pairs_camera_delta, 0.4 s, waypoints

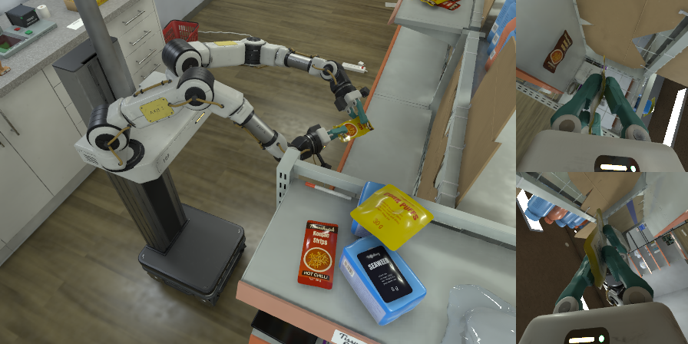R 256 -124 1071, 89 -37 25, -13 33 94, 1. L 325 -158 1094, 43 87 -25, 13 -34 -93, 1. Camera 961, -4 -63 -77

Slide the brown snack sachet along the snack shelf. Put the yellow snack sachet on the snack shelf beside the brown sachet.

R: position x=+0 y=+0 z=+0 rotation rx=+0.0 ry=+0.0 rz=-0.1 grip=-1 | L: position x=+0 y=+0 z=+0 rotation rx=+0.0 ry=+0.0 rz=-0.1 grip=-1
